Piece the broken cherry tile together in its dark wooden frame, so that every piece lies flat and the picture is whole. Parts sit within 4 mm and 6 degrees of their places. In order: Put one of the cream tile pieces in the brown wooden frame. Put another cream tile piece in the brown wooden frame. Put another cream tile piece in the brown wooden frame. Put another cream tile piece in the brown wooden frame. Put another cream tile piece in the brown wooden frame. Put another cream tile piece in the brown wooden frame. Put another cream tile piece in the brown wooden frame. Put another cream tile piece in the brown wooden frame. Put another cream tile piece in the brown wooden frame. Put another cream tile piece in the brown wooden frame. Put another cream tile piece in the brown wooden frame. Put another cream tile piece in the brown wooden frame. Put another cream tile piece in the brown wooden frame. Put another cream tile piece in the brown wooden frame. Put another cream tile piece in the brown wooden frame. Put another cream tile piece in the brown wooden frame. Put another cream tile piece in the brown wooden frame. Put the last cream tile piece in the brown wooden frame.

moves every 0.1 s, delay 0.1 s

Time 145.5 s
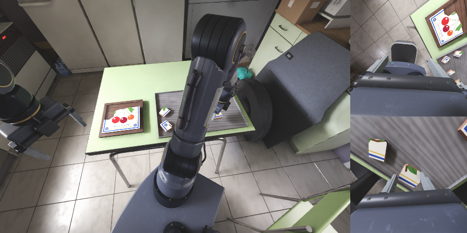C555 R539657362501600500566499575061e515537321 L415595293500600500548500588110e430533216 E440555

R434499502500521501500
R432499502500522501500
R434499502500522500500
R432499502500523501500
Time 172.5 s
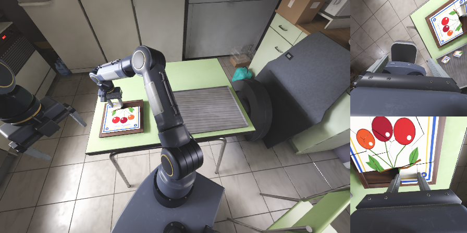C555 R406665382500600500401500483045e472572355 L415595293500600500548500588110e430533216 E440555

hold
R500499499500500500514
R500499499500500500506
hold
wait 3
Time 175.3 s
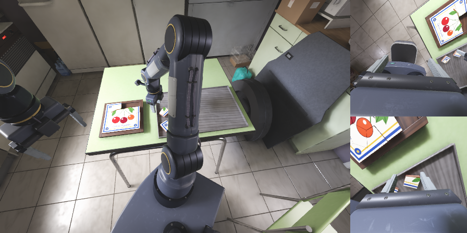C555 R471659375500600500544500590063e502542333 L415595293500600500548500588110e430533216 E440555

R521508496500520500500
R515507497500514500500
R510506498500509500500
R505503498500505500500
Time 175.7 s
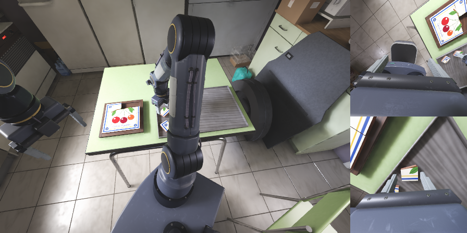C555 R477663374500600500560500580063e503542333 L415595293500600500548500588110e430533216 E440555

R502501499
R501500499
hold
hold
hold
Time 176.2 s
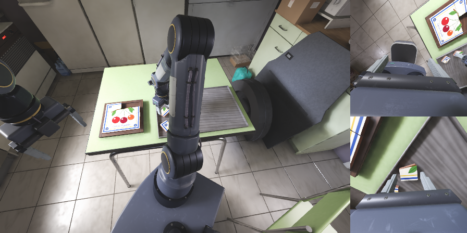C555 R478663374500600500561500579063e503542333 L415595293500600500548500588110e430533216 E440555

R500504499
R500509499
R501511499e499506508
R501508499e500505507
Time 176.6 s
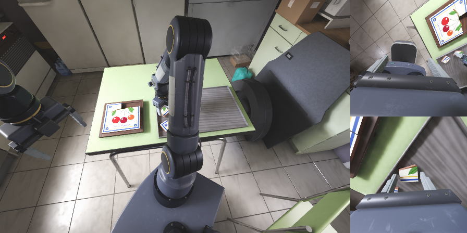C555 R478666374500600500561500580063e502544336 L415595293500600500548500588110e430533216 E440555

R501504499e500503504
R500501499
hold
R500499499500500500478
hold
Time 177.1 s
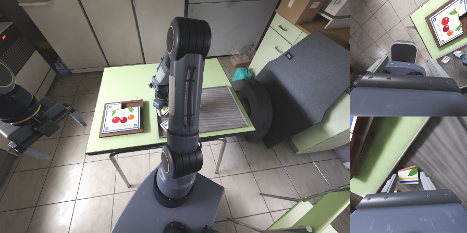C555 R478668374500600500561500580063e502544337 L415595293500600500548500588110e430533216 E440555

hold
hold
hold
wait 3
R500491499
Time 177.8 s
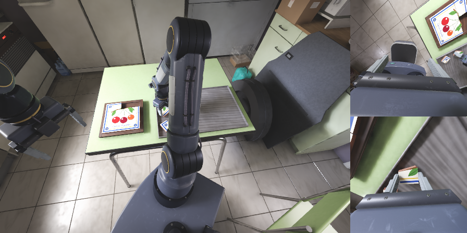C555 R478668374500600500561500580052e502544337 L415595293500600500548500588110e430533216 E440555

R499482499501499500500
R496479500501495500500
R491480501500489500500
R483483502500480500500
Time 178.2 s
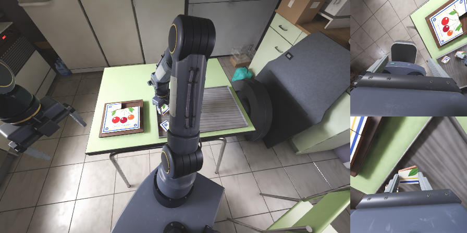C555 R476661374500600500557500582052e504542332 L415595293500600500548500588110e430533216 E440555

R476486503500472500500
R470491504500464500500
R466497505500459500500
R463499506500457500500
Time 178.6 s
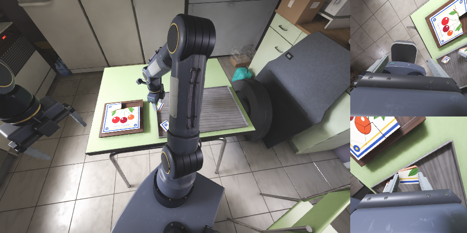C555 R465656376500600500514500599052e502543335 L415595293500600500548500588110e430533216 E440555

R462499506501456500500
R463499506501456500500
R463499506500456500500
R463499506500456500500
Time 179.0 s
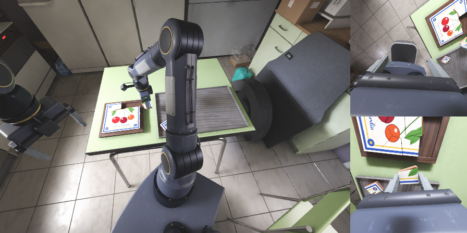C555 R449657379500600500451500587052e496549342 L415595293500600500548500588110e430533216 E440555

R463499506501456501500
R464499506501457501500
R464499506500458500500
R467500505500461500500
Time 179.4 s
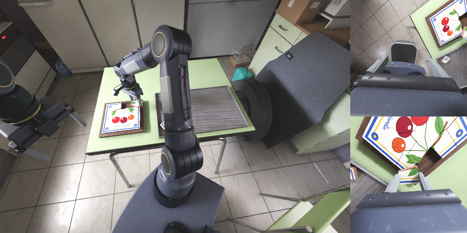C555 R433657382500600500408500539052e488556349 L415595293500600500548500588110e430533216 E440555

R473502504501467501500
R478505503501473501500
R483507502500480500500
R489507500500487500500
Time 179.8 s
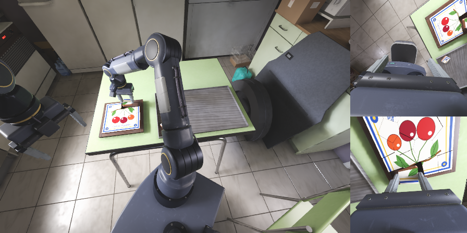C555 R422659383500600500400500494052e483563353 L415595293500600500548500588110e430533216 E440555

R493505500500491500500
R496502500501495500500
R498501499
R500500499500499500500
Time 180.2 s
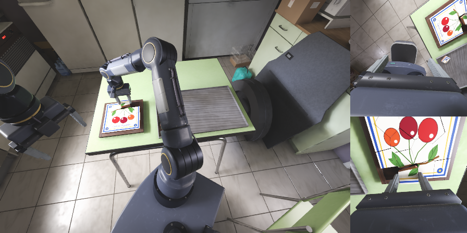C555 R419661384500600501402500482052e481565354 L415595293500600500548500588110e430533216 E440555

hold
hold
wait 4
R500500499
R500501498
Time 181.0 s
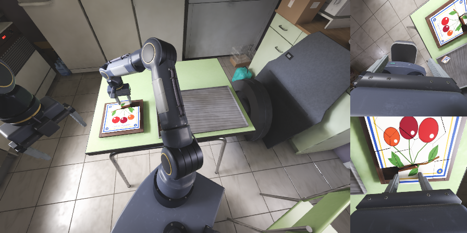C555 R419661384500600500402500481052e481565354 L415595293500600500548500588110e430533216 E440555

R500503498
R500504499
R500505498
R500504497
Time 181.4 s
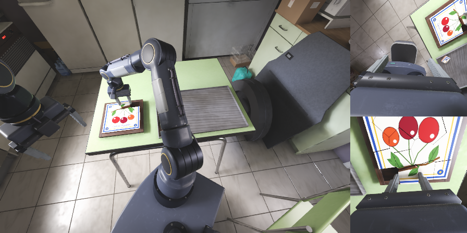C555 R419663384500600500402500481052e481566355 L415595293500600500548500588110e430533216 E440555

R500503497
R500503498
hold
hold
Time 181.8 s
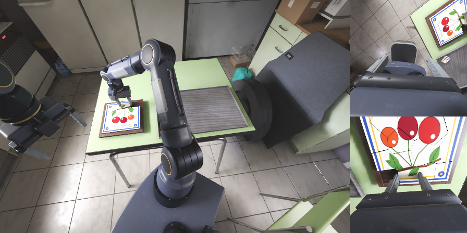C555 R418665383500600500402500481052e480567355 L415595293500600500548500588110e430533216 E440555

hold
R500499499500500500514
R500499499500500500505
hold
hold
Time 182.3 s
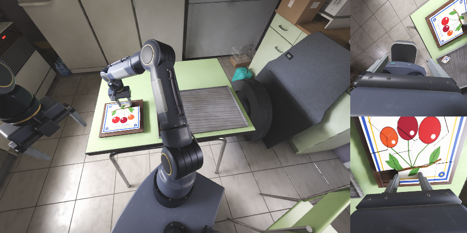C555 R418665383500600500402500481065e480567355 L415595293500600500548500588110e430533216 E440555

hold
hold
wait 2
R500493499
R502487498500501500510
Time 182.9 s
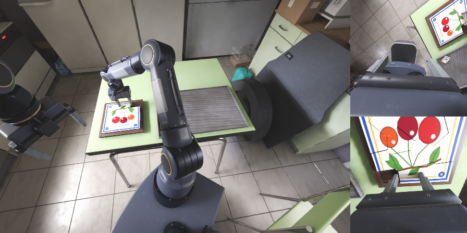C555 R418665383500600500402500481057e480567355 L415595293500600500548500588110e430533216 E440555

R507483495500504500500e510490496
R515483490500507500500e516485493
R525487484500512500500
R534494479500516500500
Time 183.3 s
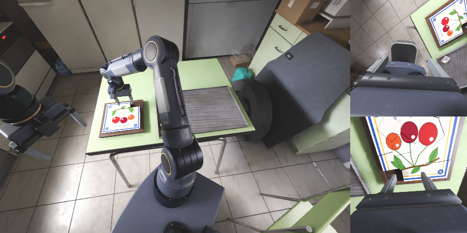C555 R425658380500600500400500492067e486560351 L415595293500600500548500588110e430533216 E440555

R544498473500521500500
R551499469500524500500
R554499467500526500500
R555499467500527500500
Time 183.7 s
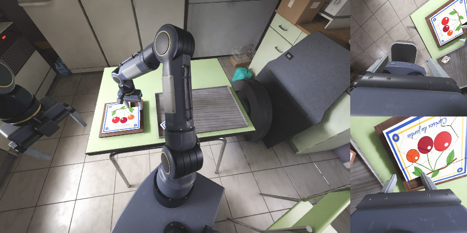C555 R445658368500600501404500526067e499548341 L415595293500600500548500588110e430533216 E440555

R553499467500526500500
R553499468499525500500
R547501471499523500500
R541504475500520499500
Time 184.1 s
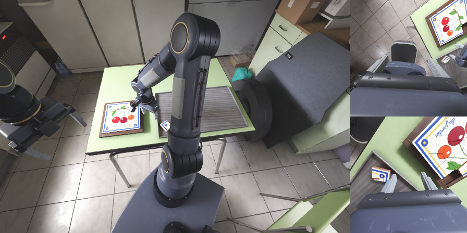C555 R465658357499600500418499557067e509539327 L415595293500600500548500588110e430533216 E440555

R532507479500515499500
R526509484499512500500
R518508489499508500500
R511505493500505500500
